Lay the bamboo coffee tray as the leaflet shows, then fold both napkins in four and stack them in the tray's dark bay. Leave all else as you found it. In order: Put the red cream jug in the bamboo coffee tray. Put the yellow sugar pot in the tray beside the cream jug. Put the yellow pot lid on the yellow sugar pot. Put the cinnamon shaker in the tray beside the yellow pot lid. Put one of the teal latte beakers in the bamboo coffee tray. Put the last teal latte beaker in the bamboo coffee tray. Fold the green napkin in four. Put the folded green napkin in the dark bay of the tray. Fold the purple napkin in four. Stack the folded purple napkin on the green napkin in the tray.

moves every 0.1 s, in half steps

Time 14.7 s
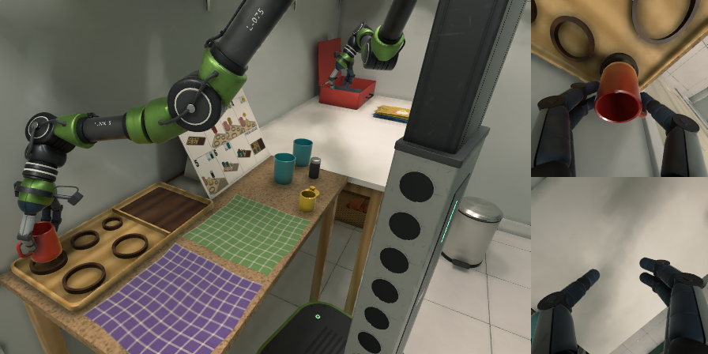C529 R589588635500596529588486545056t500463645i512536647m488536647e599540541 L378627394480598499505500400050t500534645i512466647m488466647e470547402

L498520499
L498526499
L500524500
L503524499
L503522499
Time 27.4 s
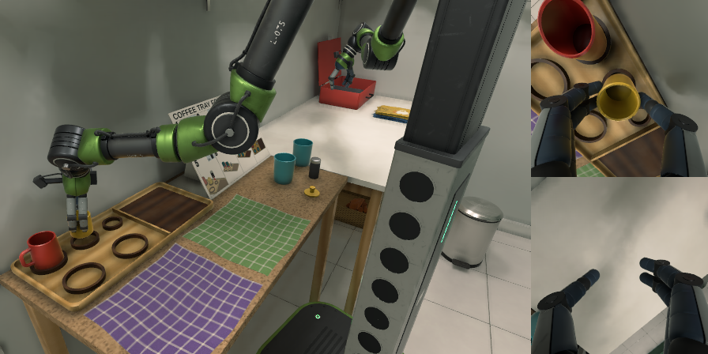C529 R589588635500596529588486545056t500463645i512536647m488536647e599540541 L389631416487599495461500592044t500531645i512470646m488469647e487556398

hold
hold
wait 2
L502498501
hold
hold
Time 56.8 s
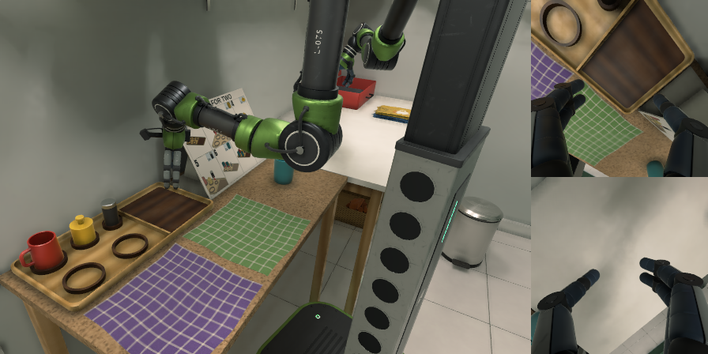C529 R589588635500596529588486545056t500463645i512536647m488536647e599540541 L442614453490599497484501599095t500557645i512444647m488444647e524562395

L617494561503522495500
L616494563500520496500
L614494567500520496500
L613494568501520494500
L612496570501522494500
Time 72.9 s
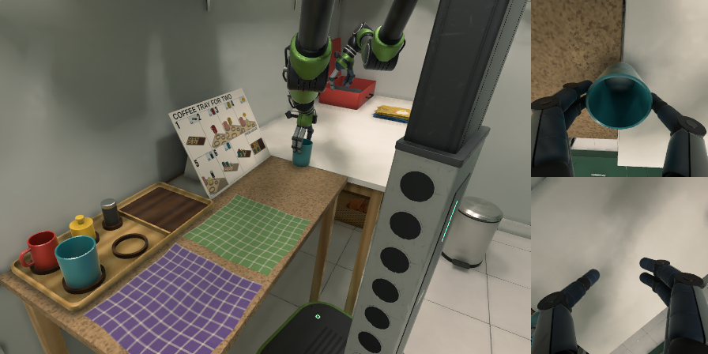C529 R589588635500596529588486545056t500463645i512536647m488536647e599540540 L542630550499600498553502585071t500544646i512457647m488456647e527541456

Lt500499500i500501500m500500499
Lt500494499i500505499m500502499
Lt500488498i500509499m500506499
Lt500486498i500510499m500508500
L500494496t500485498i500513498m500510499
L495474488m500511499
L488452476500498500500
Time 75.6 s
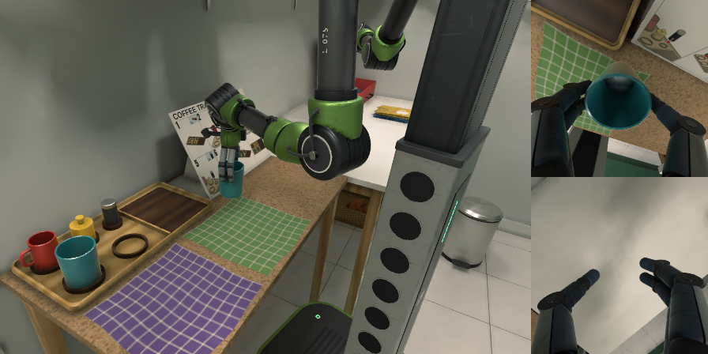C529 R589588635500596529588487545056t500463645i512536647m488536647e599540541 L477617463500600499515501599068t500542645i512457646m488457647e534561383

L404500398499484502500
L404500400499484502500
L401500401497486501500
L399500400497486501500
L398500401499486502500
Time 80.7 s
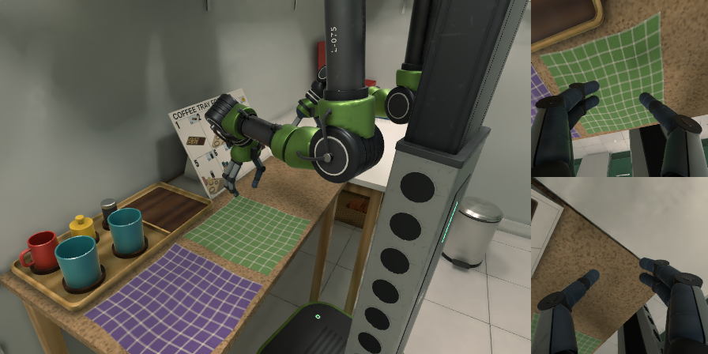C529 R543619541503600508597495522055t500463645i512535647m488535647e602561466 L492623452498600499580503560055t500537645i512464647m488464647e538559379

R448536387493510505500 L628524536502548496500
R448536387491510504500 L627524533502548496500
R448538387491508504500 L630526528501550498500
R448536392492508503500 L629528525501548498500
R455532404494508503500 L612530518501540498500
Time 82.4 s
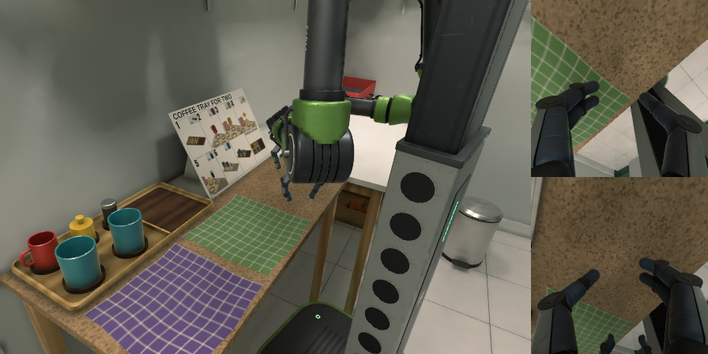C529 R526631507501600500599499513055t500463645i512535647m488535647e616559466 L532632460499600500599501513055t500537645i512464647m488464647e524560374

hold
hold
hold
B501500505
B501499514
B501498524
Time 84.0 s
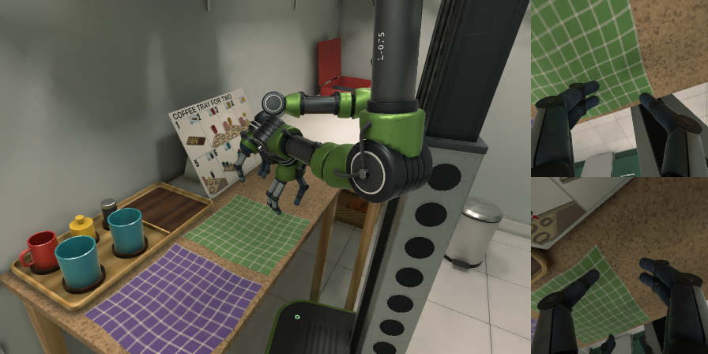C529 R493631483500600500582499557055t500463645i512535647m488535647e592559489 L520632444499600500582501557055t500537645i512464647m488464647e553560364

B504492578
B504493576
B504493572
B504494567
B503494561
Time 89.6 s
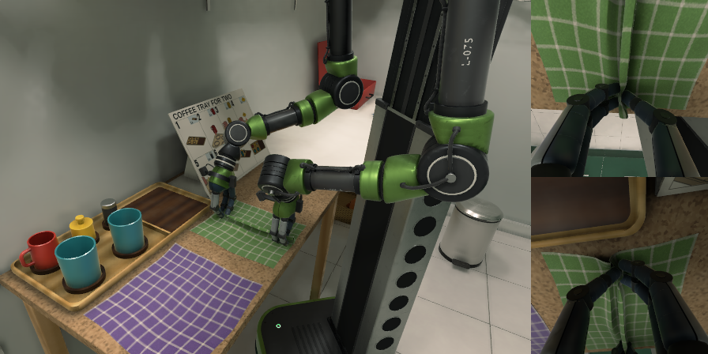C529 R474645452500600501551499586000t500494647i512507648m488506648e558560495 L518646424499600499551501586000t500509647i512494647m488495648e580560370

Rt500525485i500480490m500481490 Lt500491496i500509497m500508497
Lt500483491i500516493m500515493
Lt500477486i500520490m500520489
L503504499t500478487m500519490
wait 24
R500494500 L503494499
R500478500 L503476499
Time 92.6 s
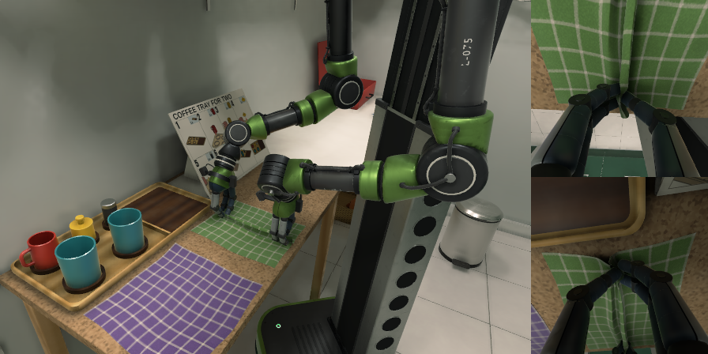C529 R474645452500600501551499586000t500495646i512506648m488506647e558560495 L518645424499600499551501586000t500508645i512497647m488496647e580560370

R500464500 L503462499
R500456500 L505458498
R502464501 L505466498
R500478500 L504480500
hold
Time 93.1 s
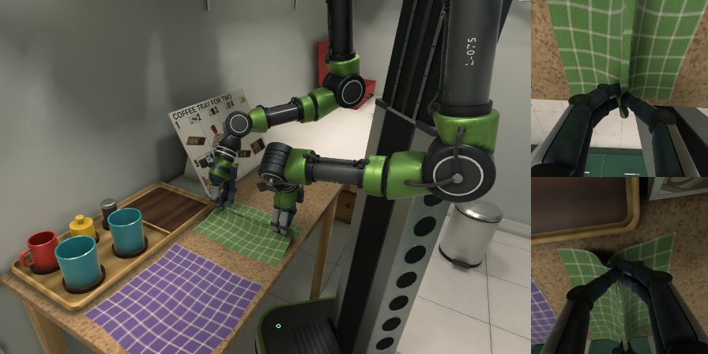C529 R474638452500600500551499586000t500495646i512506648m488506647e560559496 L518638424499600499551501586000t500508645i512497647m488496647e582560369

L503498499
hold
hold
hold
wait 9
R501494503 L504496500500498500500
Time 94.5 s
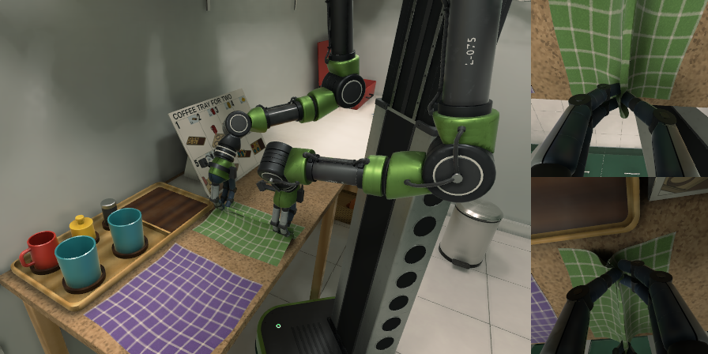C529 R474638452501600500551499586000t500495646i512506648m488506647e560559496 L518638424500600499551501586000t500508645i512497647m488496647e582560369

R501470512500492500500 L508474506500492500500
R502442522500484500500 L514448516500484500500
R507418538503476499500 L524426533500476500500
R513408552507472499500 L534418547500470500500
R520414565513470498500 L541422564500470500500
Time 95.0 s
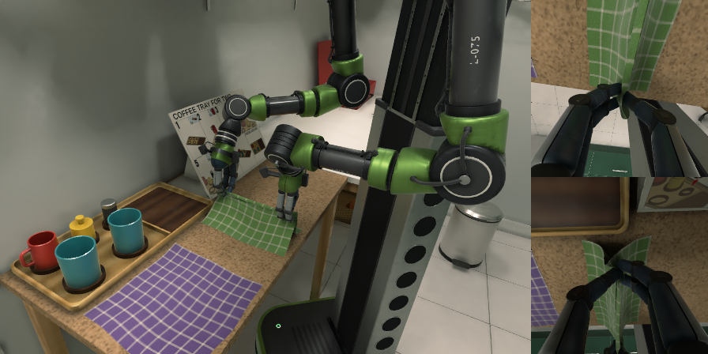C529 R475627457501600502540498592000t500495646i512506648m488506647e564558495 L521627429499600499540501592000t500508645i512497647m488496647e585559365

R525426572518472496500 L545432578501472498500
R528440576522476493500 L546442585501476498500
R525450572522480493500 L545454582501480498500
R516470551515484497500 L533472558501486498500
R503494524504490500500 L518496525501490498500
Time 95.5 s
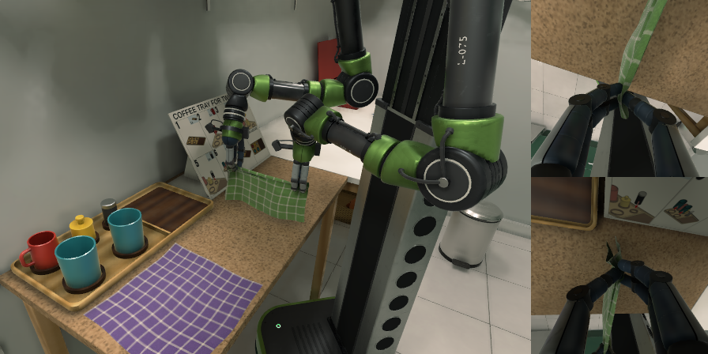C529 R481615471504599514524486596000t500495646i512506648m488506647e569557492 L529616445499600499524501597000t500508645i512497647m488496647e578559360

R487524491492494503500 L498526486
R474546464482498504500 L485550456
R462554439484500505500 L473560431505500496500
R455550427 L464554418509500496500
R449538417502500501500 L460542409515500497500
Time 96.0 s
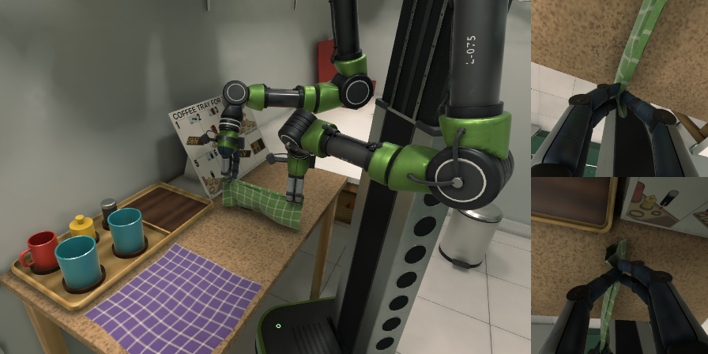C529 R478622465502600507522493597000t500495646i512506648m488506647e564559492 L525623439500600501522499598000t500508645i512497647m488496647e583558361

R447530411512500499500 L457534405518500496500
R446528409519500499500 L461534407521500495500
R449532412521500500500 L461538412521500495500
R453540417521500500500 L464544418521500495500
R455546422519500499500 L467548422521500495500
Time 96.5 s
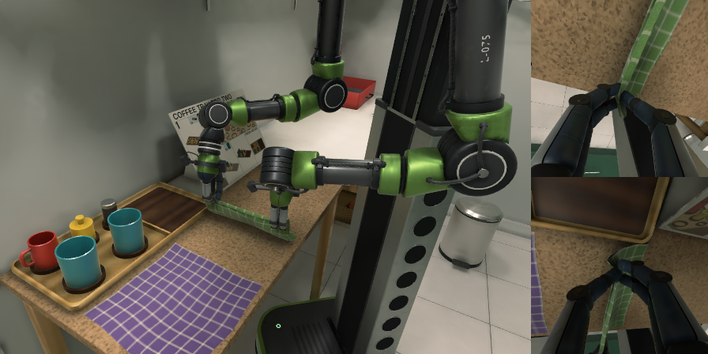C529 R467631445505598518522481596000t500495646i512506648m488506647e544562491 L514631419504598517521482596000t500508645i512497647m488496647e590558374

R458550426520500497500 L470552423518500496500
R458552429520500497500 L469552425518500496500
R461548437519500499500 L472550433516500495500
R467542447516498499500t500524486i500482490m500483491 L478544443514502496500t500479489
R477524466t500515491i500489494m500490494 L488528462508502497500t500487493i500509495m500510494
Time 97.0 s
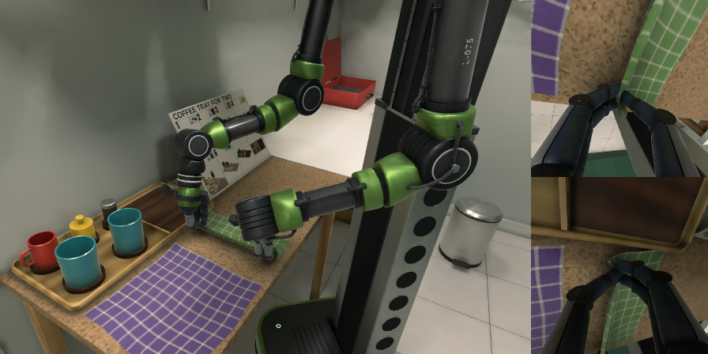C529 R460641432508595531521468592000t500495646i512506648m488506647e526561478 L507641406506595530520469593000t500508645i512497647m488496647e578561382

Rt500498497i500503498m500504498 Lt500502498i500494499m500495498
Rt500486499i500512499m500513499 L505502494501500498500t500512500i500485500m500485499
R499498502t500484500i500514500m500515501 Lt500514501i500483500m500483500
Rt500486501m500513501
Rt500494501m500506501 Lt500505501i500494501m500494501
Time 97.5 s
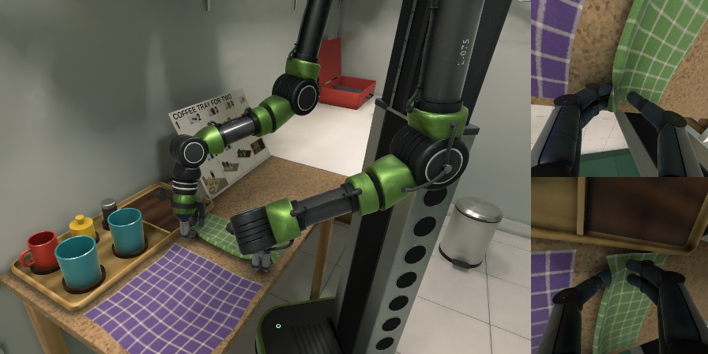C529 R457643429507594534520465592018t500482645i512517646m488517646e523560476 L506643402507594533520466592018t500519645i512484646m488483646e576561382

Ri500502500m500501500 L500500500t500501500i500498500
hold
R500498500
R502496501
L502498501
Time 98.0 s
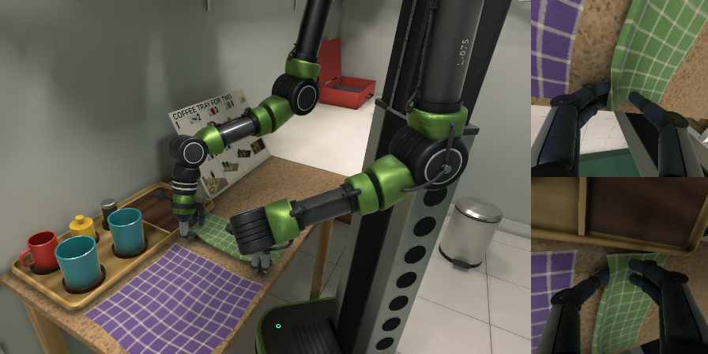C529 R457643429507594534520465592025t500478646i512520647m488520647e523560476 L506643402508594533520466592024t500521646i512480646m488480647e575561382

R502496501 L502496501
hold
L502496501
R502496501
R500492500 L501492498
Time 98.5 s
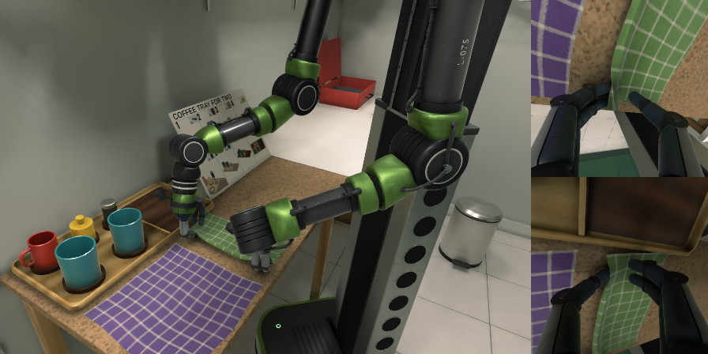C529 R457643429507594534520465592025t500478646i512520647m488520647e523560476 L506643402508594533520466592024t500521645i512480646m488480647e576561382

R498474495 L497474492
R500452491500502500500t500496500i500504500m500504500 L494452486497496501500t500504500i500496500m500496500
R514434507496506503500t500488500i500512500m500512500 L496440486495484502500t500506500i500494500m500494500
R535430532495510504500t500486499i500515500m500515500 L501440494490472502500
R560440566493512505500 L506452505488464501500
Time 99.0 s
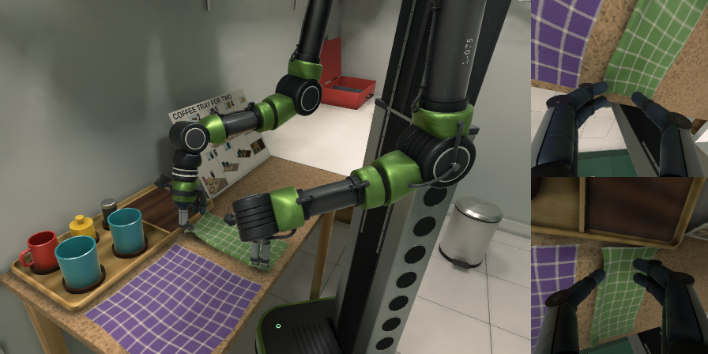C529 R459633429507594532523467592043t500469646i512529647m488529647e527561479 L505634400505595531513469594034t500526646i512475646m488475647e581561384

R577454586493514505500i500506500 L510466515488460501500
R587472597493514505500t500498500 L511480517488456501500
R589484601493514505500 L513488518487456500500
R590490604493514505500 L511492517487456500500
R590492604495514506500 L513494518488456498500
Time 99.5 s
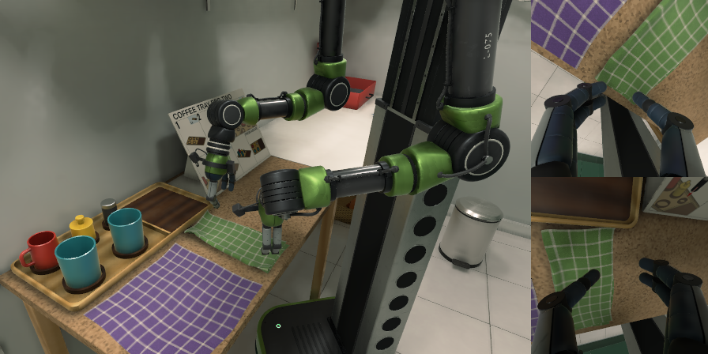C529 R476627449506597526534474591054t500464645i512535647m488535647e552561496 L507629403497598521483479596036t500527646i512474646m488474647e594557384

R591492602495514506500 L513494518488456498500
R591492602495512506500 L513494518487456495500
R589492601495512506500 L513496518487456495500
R587492597495512506500 L513498518488454496500
R576492583495512506500 L513498518489456494500
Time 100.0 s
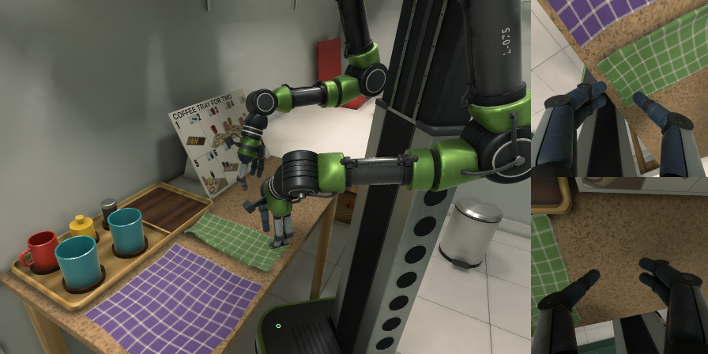C529 R495625470503598520543481588054t500464645i512535647m488535647e581551503 L509629406496599510452489587036t500527646i512474646m488474647e603553375

R560494566497510505500 L511498517489456494500
R538496540 L510498519490456493500
L509498518490456493500
L506498519492462494500
L503498515494470495500
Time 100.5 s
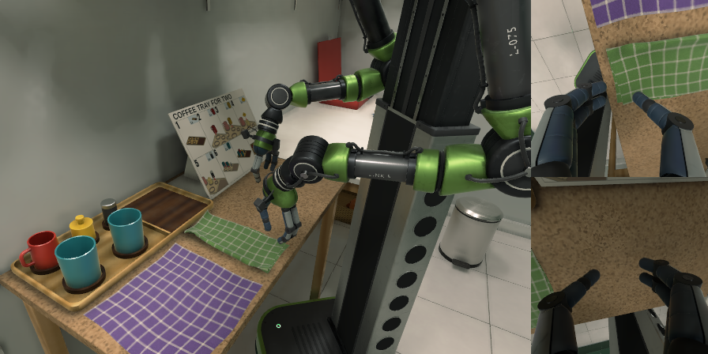C529 R504624479502598519547483586054t500464645i512535647m488535647e593544495 L512628409499600501426499568036t500527646i512474646m488474647e601552362

L503498511497480496500
hold
L502500501
hold
hold
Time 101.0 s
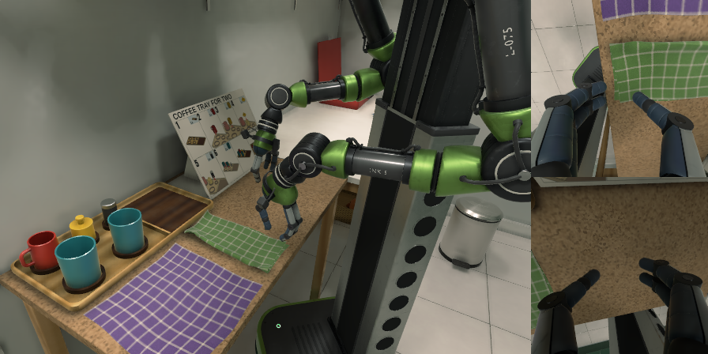C529 R504624479502598519547483586054t500464645i512535647m488535647e593544495 L512628411501600500421501561036t500527646i512474646m488474647e599553360

hold
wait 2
R499502502
hold
R499500502
hold
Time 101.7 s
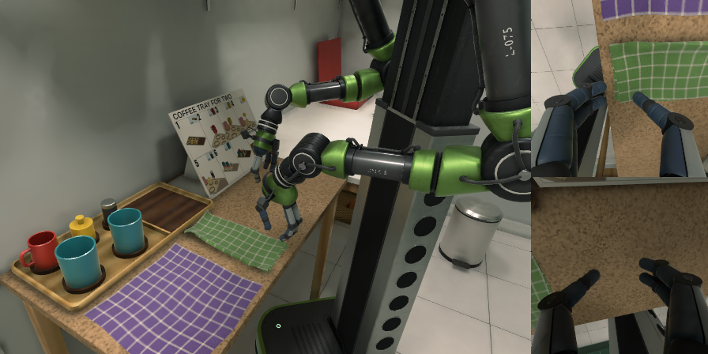C529 R504624479502598519547483586054t500464645i512535647m488535647e593544495 L512628411501600500421501561036t500527646i512474646m488474647e599553360

hold
hold
L497530501t500501500i500499500m500499500
L493558501500502500500
L490576502t500501500
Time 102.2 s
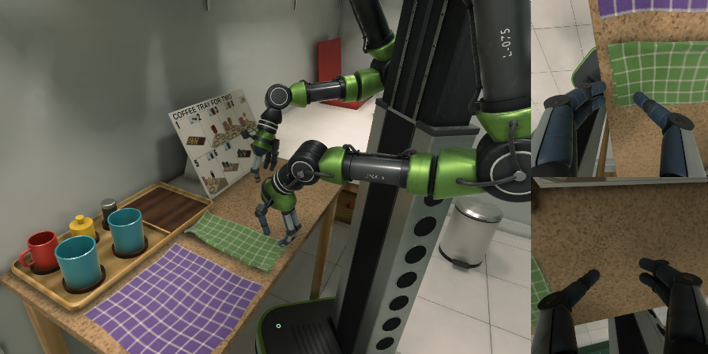C529 R503624479502598519547483586054t500464645i512535647m488535647e593544495 L512634411501600499421501561038t500528646i512473646m488473647e598553361

L490574502i500499500
L496566500
L497554501
L500534500
Lt500496500i500504500m500505500
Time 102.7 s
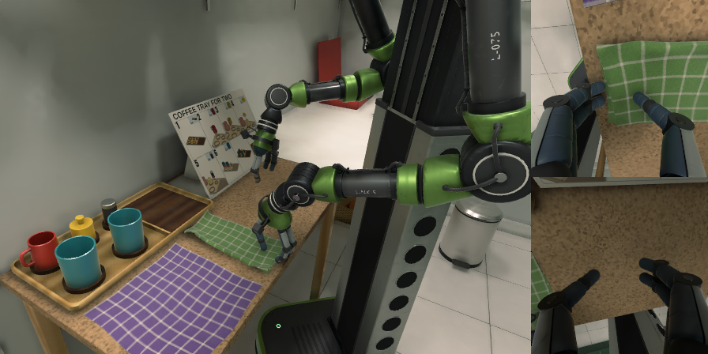C529 R503624479502598519547483586054t500464645i512535647m488535647e593544495 L510646411501600500421501562037t500527645i512473646m488473647e594556364

L497504501t500495500i500505500m500506500
L495504504
L495504504t500495500i500505500m500506500
L495504504t500495500i500505500m500506500
L495504504t500496500i500505500m500506499
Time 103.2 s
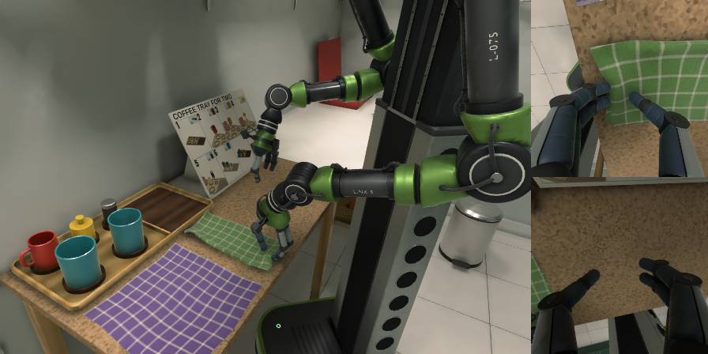C529 R503624479502598519547483586054t500464645i512535647m488535647e593544495 L509646412500600500421500562024t500521645i512480647m488480647e593556364

R500500500 L495504504t500496500i500505500m500506499
L494504503t500496500i500505500m500507499
L495504504t500496500i500505500m500505500
L495504504i500505500m500504500
L495504504t500497501i500505500m500504500
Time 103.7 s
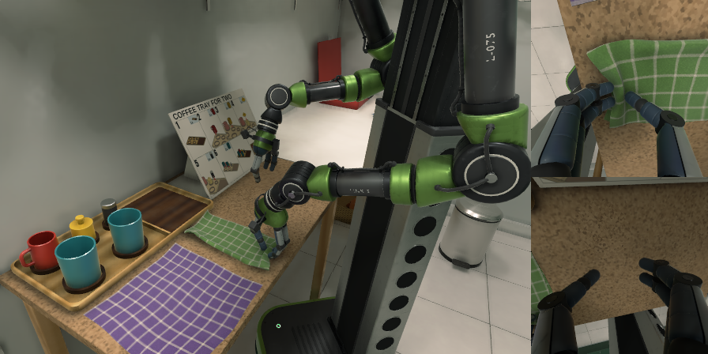C529 R504624479502598519547483586054t500464645i512535647m488535647e593544495 L508646413500600500421500562013t500516645i512484647m488487647e591557364

L494504503t500497501i500501500m500505500
L493504505t500496500m500505500
L493504505t500496500m500505500
Lt500496500m500505500
L496504503t500496501m500505500
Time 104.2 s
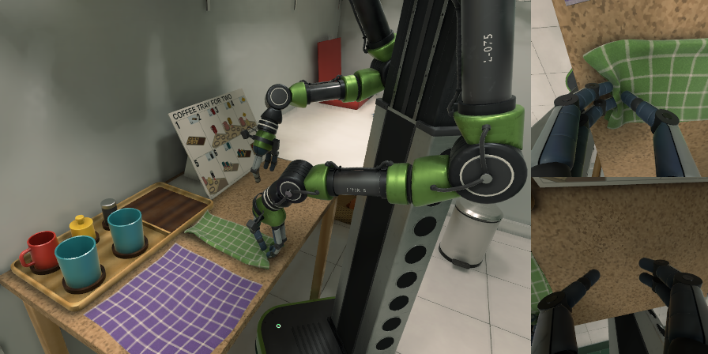C529 R504624479502598519547483586054t500464645i512535647m488535647e593544495 L507646414501600499421501562005t500510645i512483647m488492647e590557365

Lt500496500m500501499
Lt500495500
Lt500494500
Lm500501500
L503502499t500496498i500505499m500505499
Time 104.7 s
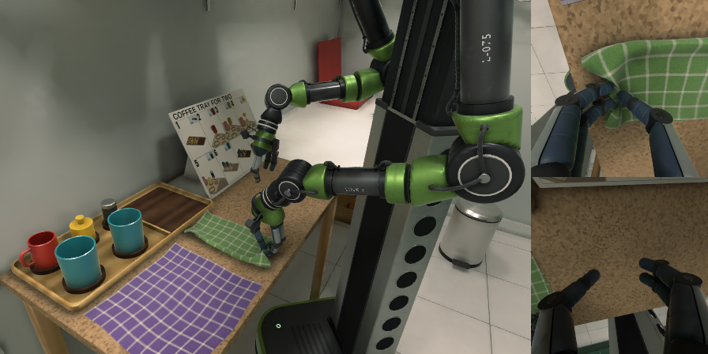C529 R503624479502598519547483586054t500464645i512535647m488535647e593544495 L506646415500600500421500562001t500505646i512484647m488491647e590557365

L504488497t500488493i500512496m500512495
L504472497t500481488i500518493m500518492
L501458498t500480488i500516493m500519491
L500458500
L500470500
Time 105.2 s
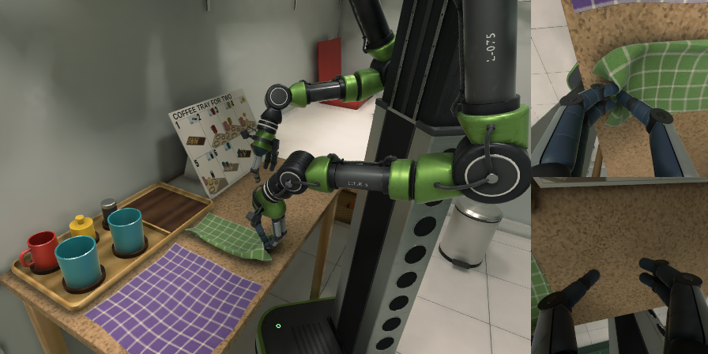C529 R503624479502598519547483586054t500464645i512535647m488535647e593544495 L507639414500600500421501562000t500504645i512491645m488492647e592556364

hold
hold
hold
hold
L486474509500502500500
L471448516500504500500
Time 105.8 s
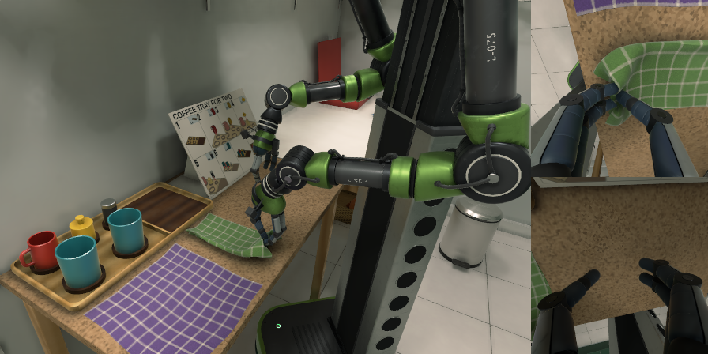C529 R503624479502598519547483586054t500464645i512535647m488535647e593544495 L506636415501600500422501562000t500504645i512491645m488492647e592556364

L457424522500506500500
L450416526500508500500
L447412528500508500500
L443410531
L439410534500504500500
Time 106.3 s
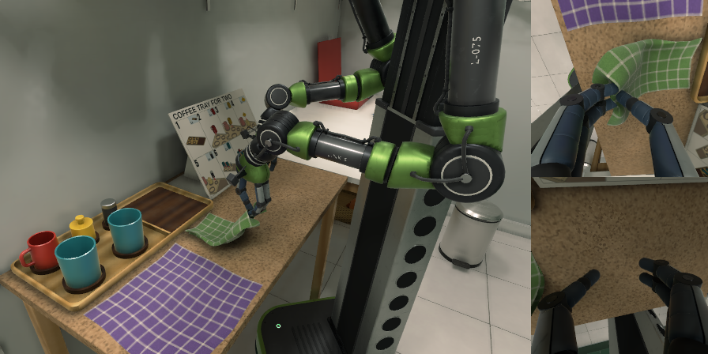C529 R503624479502598519547483586054t500464645i512535647m488535647e593544495 L495618421500600500425500566000t500504645i512491645m488492647e585559368

L434410535
L431410536
L429412537
L426414538
L424420541
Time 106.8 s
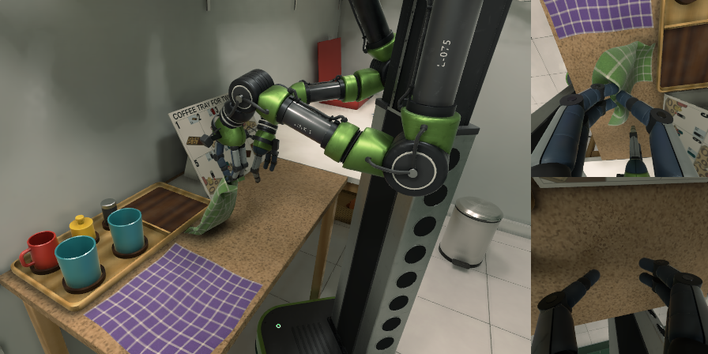C529 R503624479502598519547483586054t500464645i512535647m488535647e593544495 L479599429500600500425500566000t500504645i512491645m488492647e569562377

L418432545
L414446548
L409464549
L408478551
L406490550
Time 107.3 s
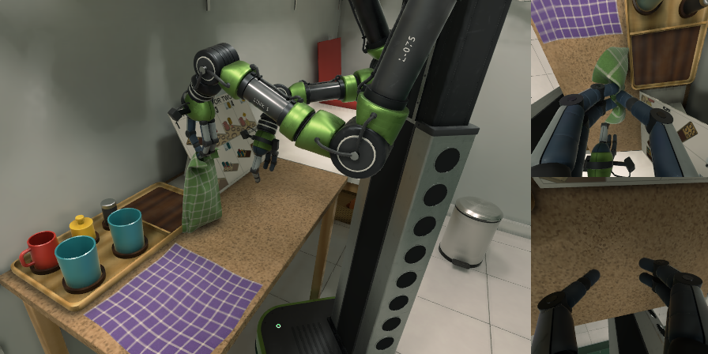C529 R503624479502598519547483586054t500464645i512535647m488535647e593544495 L460590440501600499425501566000t500504645i512491645m488492647e547561388

L406496550
L406502550
L409508549
L415516546
L421524542
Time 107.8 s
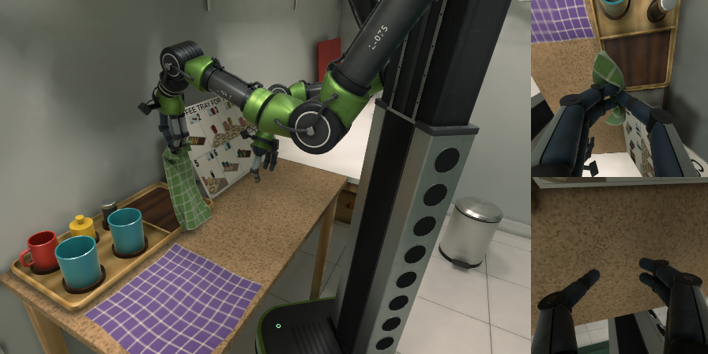C529 R503624479502598519547483586054t500464645i512535647m488535647e593544495 L442591450501600499425501566000t500504645i512491645m488492647e529554398

L427532541
L429538540
L430542538
L432544534
L438542533
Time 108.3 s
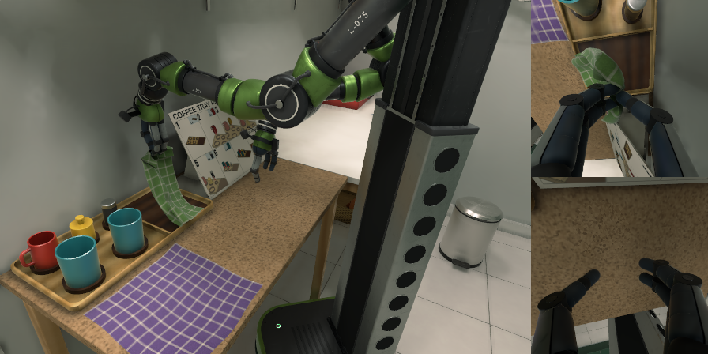C529 R503624479502598519547483586054t500464645i512535647m488535647e593544495 L426600458501600499425501566000t500504645i512491645m488492647e514545406

L447536528
L466522518
hold
hold
hold
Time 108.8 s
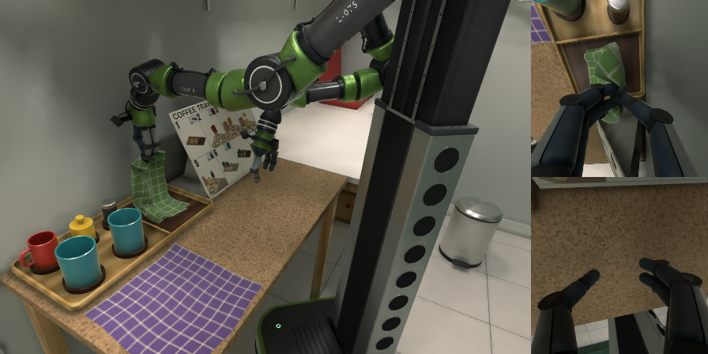C529 R503624479502598519547483586054t500464645i512535647m488535647e593544495 L419605463501600500425501566000t500504645i512491645m488492647e507538410

hold
hold
hold
hold
L504498497
hold
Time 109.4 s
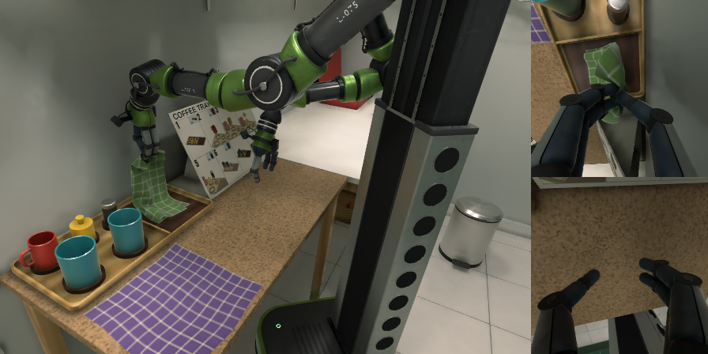C529 R503625479502598519547483586054t500464645i512535647m488535647e593544495 L418605462500600500425501566000t500504645i512491645m488492647e507538410

hold
hold
hold
L498526504501496503500
L495556509501492503500
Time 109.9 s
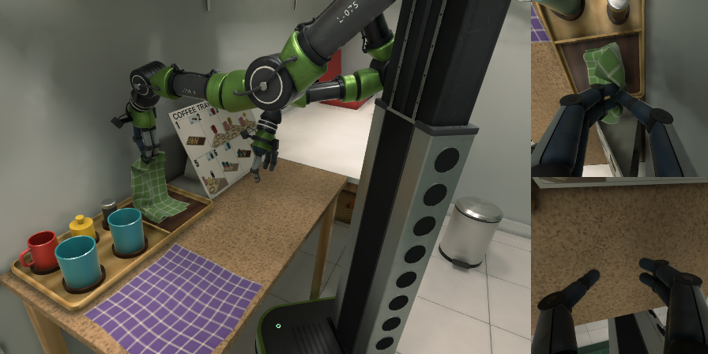C529 R503624479502598519547483586054t500464645i512535647m488535647e593544495 L418607463500600500424500566000t500504645i512491645m488492647e507538410

L497580510501490503500
L501586507500490500500
L520580492496494495500
L541566478492500489500
L558554467490504485500
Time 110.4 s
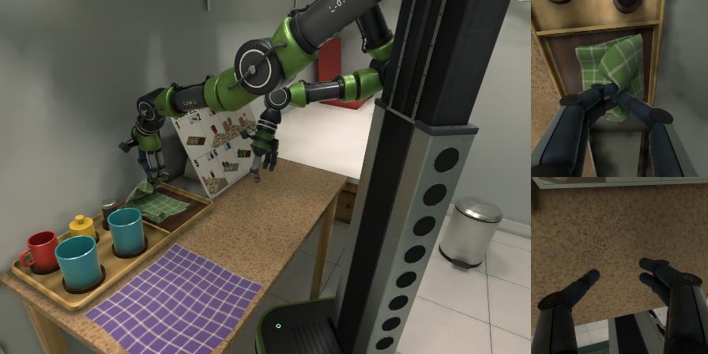C529 R503625480502598519547483586054t500464645i512535647m488535647e593544495 L421624462504600497422505562000t500504645i512491645m488492647e502531414

L564548464488506485500
L562546463489506487500
L556546466490506488500
L550548470493504492500
L543548473496502495500
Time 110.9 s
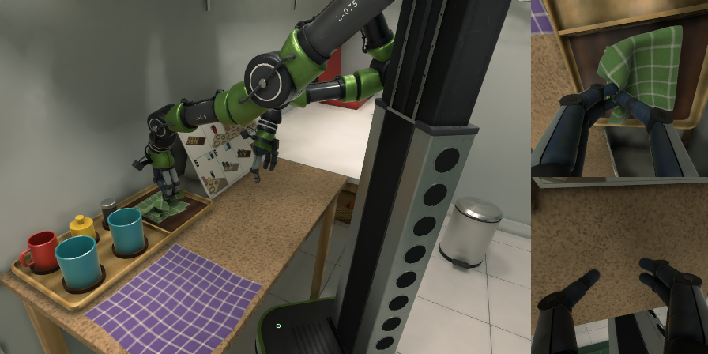C529 R503624479502598519547483586054t500464645i512535647m488535647e593544495 L434635455512599489425516564000t500504645i512491645m488492647e507537412

L540548476497502496500
L535542480t500482489i500512495m500518492
L526528484t500491494i500505497m500510495
L516514490t500509499i500493500m500494499
L510502494t500521501i500484502m500483500
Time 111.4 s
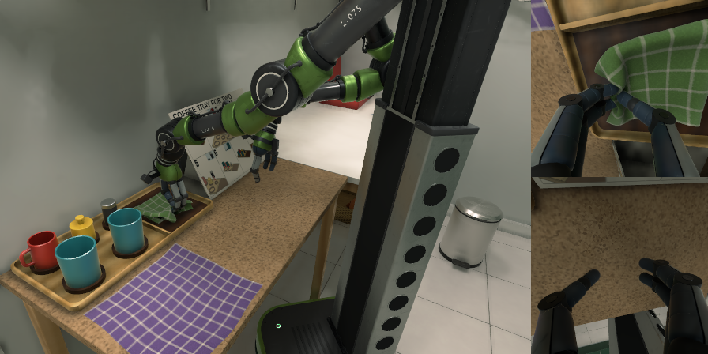C529 R503624479502598519547483586054t500464645i512535647m488535647e593544495 L439642451513598488426518565000t500507643i512489645m488491646e510540410

L507498495t500524501i500482502m500480500
L506496497t500517502i500488502m500485501
L506496497t500507500i500495500m500494500
L509496496i500499500
L509496496
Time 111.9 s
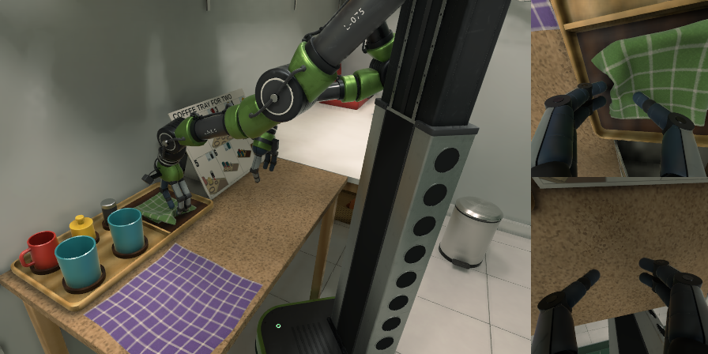C529 R503624479502598519547483586054t500464645i512535647m488535647e593544495 L440641450513598488426518565036t500527645i512474647m488474646e512542408

L507496495
L506494497
L506496497
L507494495501500503500
L507478495503500504500
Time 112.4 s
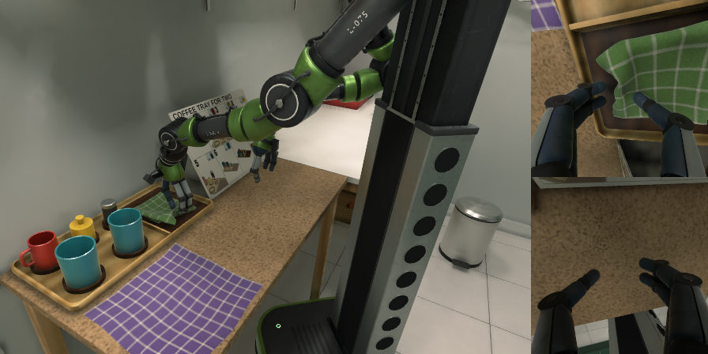C529 R503624479502598519547483586054t500464645i512535647m488535647e593544495 L441641450513598488426517565036t500527645i512474647m488474646e515545407

L507458495505500507500
L510442494507500508500
L514434491509500509500t500504500i500495500m500495500
L521424486511500513500t500509500i500490500m500490500
L531416480513500514500i500491500
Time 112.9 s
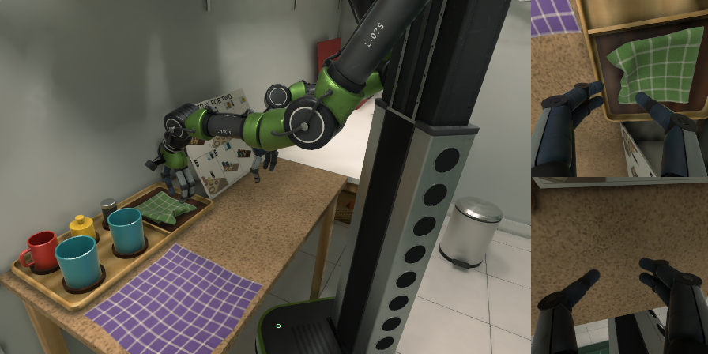C529 R503624479502598519547483586054t500464645i512535647m488535647e593544495 L443627448505600495425507566047t500533645i512468647m488468646e526553400

L545412470511500513500
L554418461509502509500
L554434458
L546452463501502503500
L529472475500502500500
